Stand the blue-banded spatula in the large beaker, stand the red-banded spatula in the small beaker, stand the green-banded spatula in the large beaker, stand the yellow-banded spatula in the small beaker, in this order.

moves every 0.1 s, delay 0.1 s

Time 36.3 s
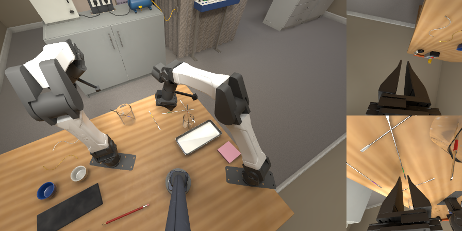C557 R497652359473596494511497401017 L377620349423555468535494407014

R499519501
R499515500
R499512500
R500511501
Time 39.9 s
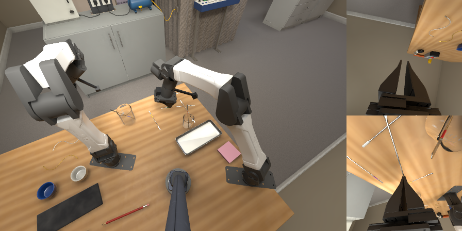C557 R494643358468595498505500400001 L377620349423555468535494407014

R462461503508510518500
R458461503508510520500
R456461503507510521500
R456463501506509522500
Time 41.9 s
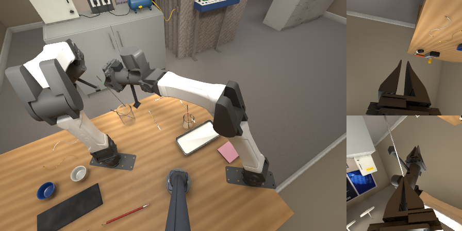C557 R430601356405518524474489404001 L377620349423555468535494407014

hold
R498501500
R499507501501500501500
R500521500
R504535500500501500500
R507545498
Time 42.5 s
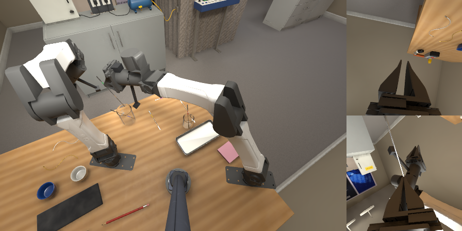C557 R430604357405517525474490404001 L377620349423555468535494407014

R510545498
R509538498
R508529499
R506519500502501502500
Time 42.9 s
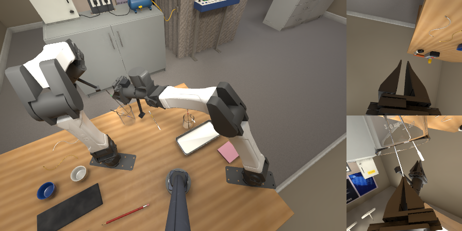C557 R433622356405519525473489404001 L377620349423555468535494407014

R505514500
R504511501
R503509501
hold
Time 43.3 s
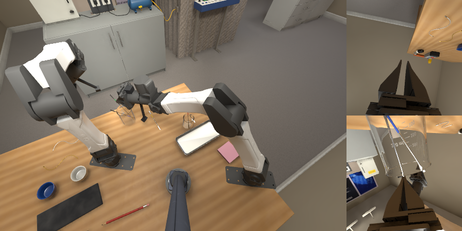C557 R434627355405517525473490404001 L377620349423555468535494407014

R501504502
hold
hold
R501504502500500500539
hold
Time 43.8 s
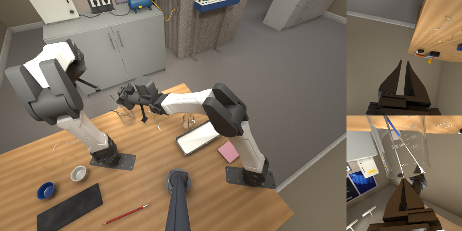C557 R434627355405517525473490404005 L377620349423555468535494407014

hold
hold
R502505501
R505504501
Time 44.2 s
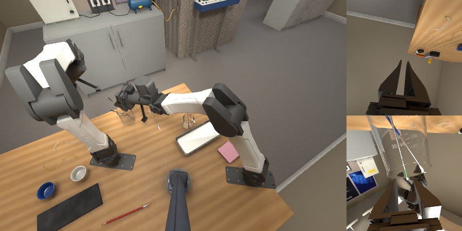C557 R434627355405516526473491404040 L377620349423555468535494407014

R509502499
R518497497
R526488494
R534479491501500500500 L499500500
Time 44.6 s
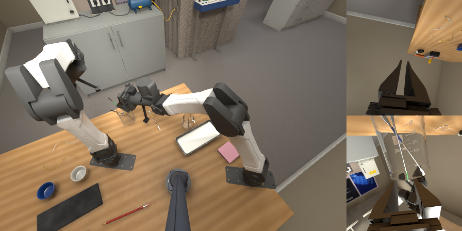C557 R438629355405518525472490404040 L377620349423555468535494407014

R539474489
R539475488
R535481489
R526488492
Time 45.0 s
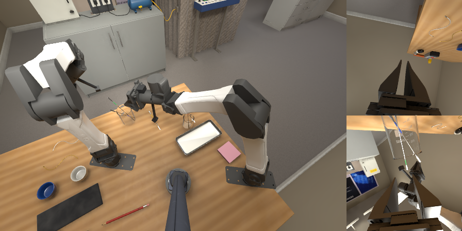C557 R451621351405518526472491404040 L377620349423555468535494407014

R518492494
hold
hold
R503498500
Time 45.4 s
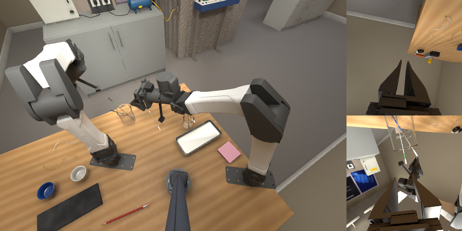C557 R456618349405518526472491404040 L377620349423555468535494407014

hold
L499500500500500500512
R504498504500500500500 L501500503500501499500
R506497511500501500500 L505501506500502498500
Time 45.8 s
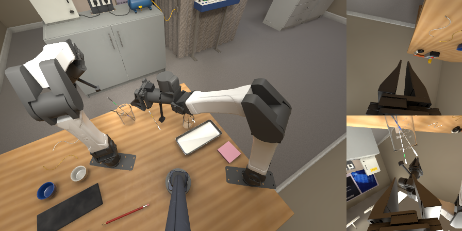C557 R456619349405518526472490404040 L377620349423555468535494406026

R511494523500504500500 L512502511501505495500
R515491534501506501500 L520503517501508491500
R522490546501508501500 L529504522500511487500
R529492553500509500500 L535505524499513485500
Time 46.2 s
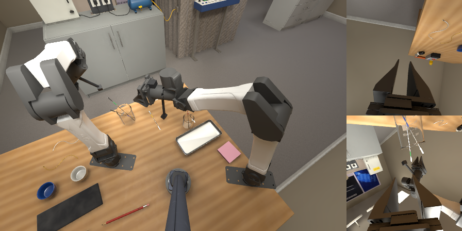C557 R461617358406517531468490406040 L382621353425561473528493404026

R537494556500511499500 L539506523498514484500
R542495555500512499500 L540506522498515483500
R547497552499513500500 L541506520497515483500
R551497549499514500500 L542506518497516483500
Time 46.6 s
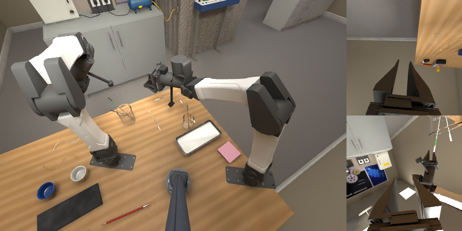C557 R473614376411517543455491411040 L395623361434574484510487401026

R555497546500514500500 L543506515496516484500
R557495542500514500500 L542506512495517484500
R560495538500515500500 L542506510495517484500
R561496534500515500500 L541507508495516484500
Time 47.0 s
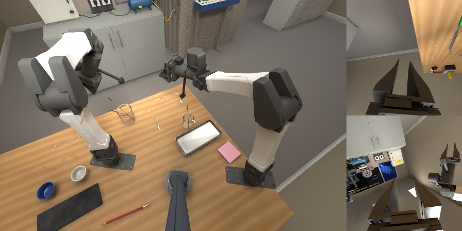C557 R492614392420518557441491420040 L409625367447585492488483402026

R563498531500516500500 L542507505495516484500
R563499529500516500500 L541508504494517485500
R558500526500514500500 L541508502494517485500
R550500522500512501500 L540508500494517485500
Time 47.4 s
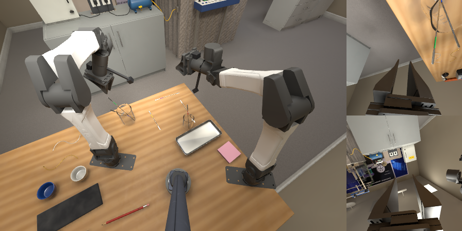C557 R513613403432518571427491432040 L423628369463593496466482408026

R538499516500509501500 L539508498494517485500
R526496510501506501500 L539508497494517485500
R515495506 L539510496494517485500
L539512494494517485500
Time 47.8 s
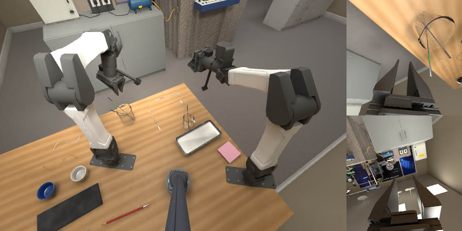C557 R526614408439518577421490440040 L437631368479598494445484418026

L539514492494517486500
L539515489494517486500
L540517487493517485500
L540519484493517485500
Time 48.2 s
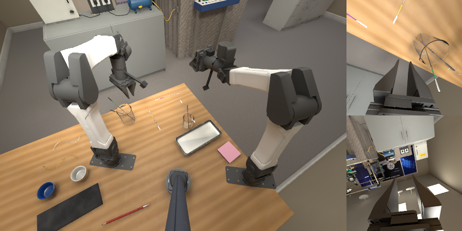C557 R526614409440518578420490440040 L450635365495599490427490432026

L541522480493516485500
L541524477493516486500
L538524475494514488500
L533522475495511490500
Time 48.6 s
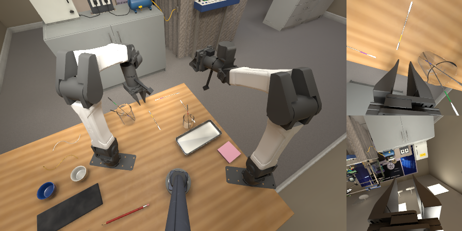C557 R526614409440518578420490440040 L464642358509598482415499448026

L523518479496508493500
L515514485496505495500
L508508491
hold
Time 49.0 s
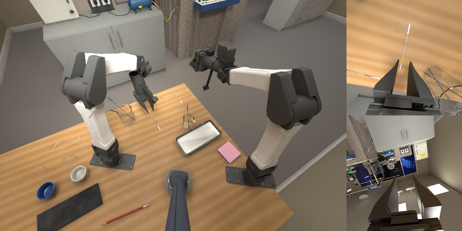C557 R526614409440518578420490440040 L471647352516596476411504455026

hold
hold
L501507499500501500491
L501512499500500501500
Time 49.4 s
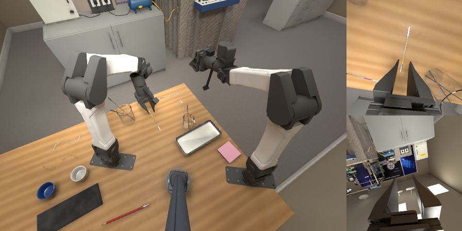C557 R526614409440518578420490440040 L472648351516596476410504456022

L501517499
L501519499
L500519499
L500518499
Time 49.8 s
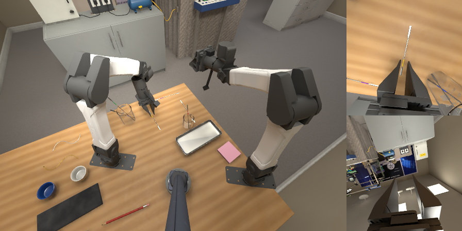C557 R526614409440518578420490440040 L472654351515596476410503456017

L500515499
L500512499499500501500
L500510499
L500509499
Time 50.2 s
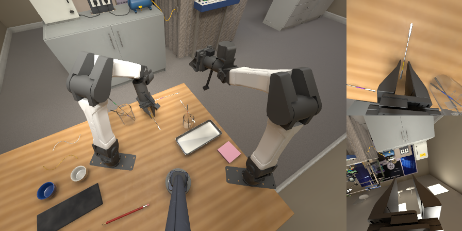C557 R526614409440518578420490440040 L472658351515596476410503456017

L500509498
L500509498
L500509498
L499509498
hold
hold
L500509498499500501483
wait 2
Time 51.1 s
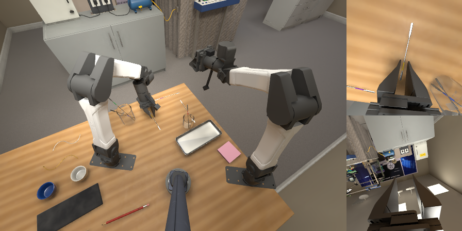C557 R526614409440518578420490440040 L472658351514596475410502456004

hold
L501508500
L501504500
L502497501501500499500
L502487502
L502477502
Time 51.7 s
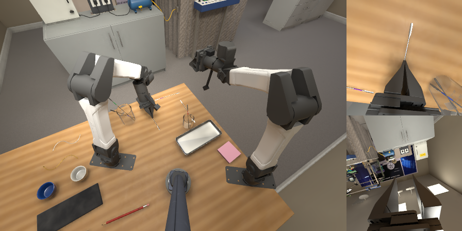C557 R526614409440518578420490440040 L471657351514596475411502455001

L502470503
L502471503502500498500
L502478501
L501486500
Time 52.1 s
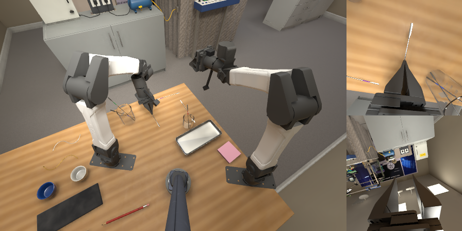C557 R526614409440518578420490440040 L472648351516596476411504455001

L500492500
hold
hold
hold
L504493502502501500500
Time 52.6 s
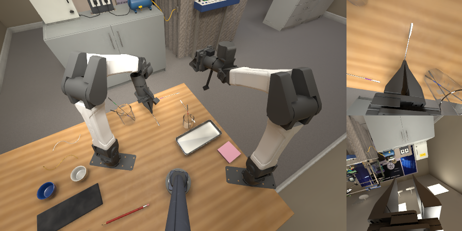C557 R526614409440518578420490440040 L472647351515596476411503455001

L508488503504501501500
L515480504507502503500
L523473502511504505500
L529466500515506506500
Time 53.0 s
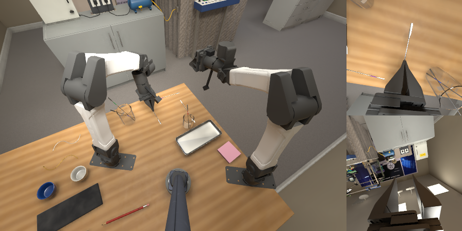C557 R526614409440518578420490440040 L476642352512598482409504458001

L532462497518507508500
L530462495519507509500
L527465493520507510500
L522469492520506510500
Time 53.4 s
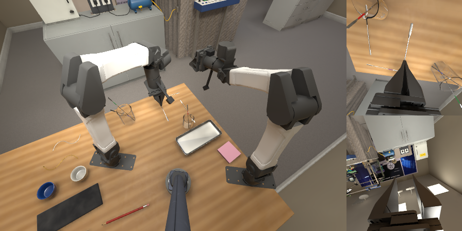C557 R526614409440518578420490440040 L487630351502600504406503467001

L519473492520506510500
L517477494521506509500
L516480495521506509500
L514482496521506509500
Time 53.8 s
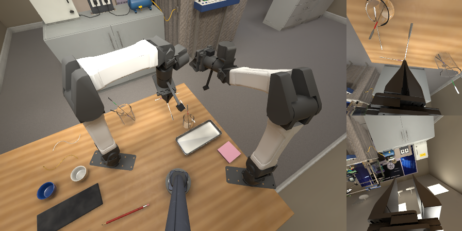C557 R526614409440518578420490440040 L493623349492596528403499474001

L513483497521506509500
L513485498522506508500
L514488499522506508500
L516490500522506507500
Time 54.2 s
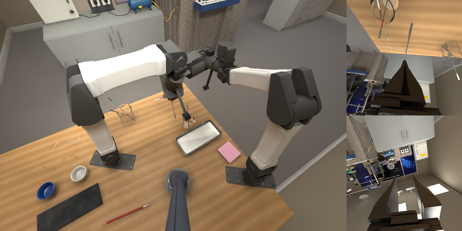C557 R526614409440518578420490440040 L497618348486584552402495481001

L518491500522506507500
L520493500522506506500
L523495499522506505500
L525498497520505503500
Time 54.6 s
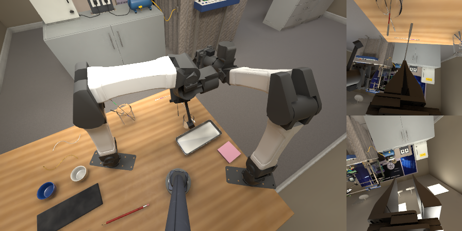C557 R526614409440518578420490440040 L504615348485566573401493487001

L525502495516505502500
L521505495512504502500
L516505495508503501500
L510504497
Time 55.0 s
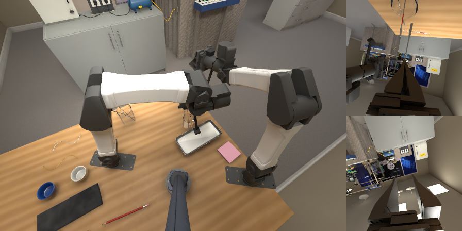C557 R526614409440518578420490440040 L511616347488553584401493491001

hold
L502502499501500500500
hold
hold
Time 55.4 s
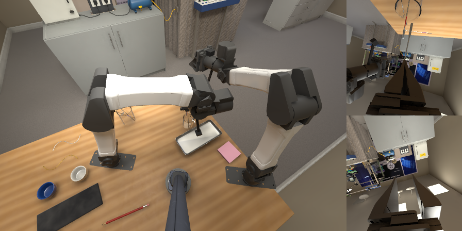C557 R526614409440518578420490440040 L513616346489552585401493491001

L500507500502500501500
L499513500503500501500
L499526499504501501500
L500536498504501501500
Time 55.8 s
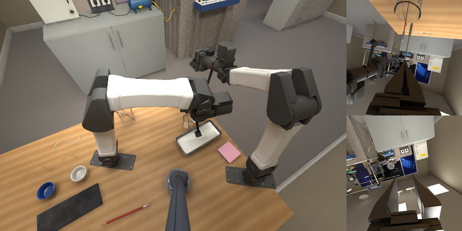C557 R526614409440518578420490440040 L512620346489550586401493491001

L501540496
L502539496503500500500
L502533497
L501527498
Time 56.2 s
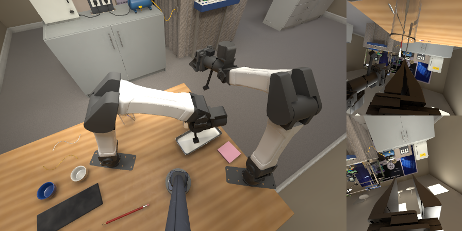C557 R526614409440518578420490440040 L513633345489547587401493491001

L500520498
L500513499
L500508499
hold
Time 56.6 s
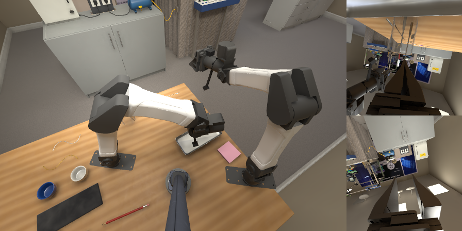C557 R526614409440518578420490440040 L513638344489547587401493491001

hold
L500503500501500500513
hold
hold
hold
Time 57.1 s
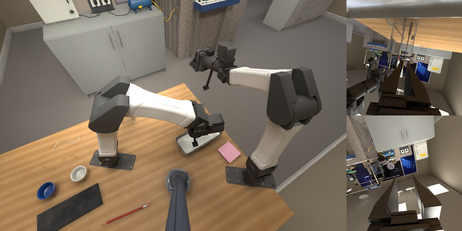C557 R526614409440518578420490440040 L513638345489547588401493491014

L500502499
L501499496
L501495493
L501487490
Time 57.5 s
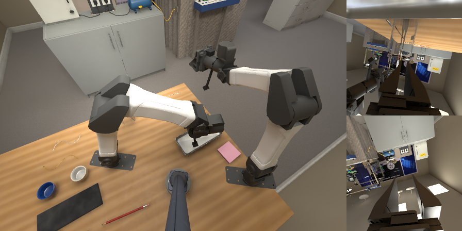C557 R526614409440518578420490440040 L513638344489547588401493491014

L502480489501500500500
L502480491
L501484494
L500491498
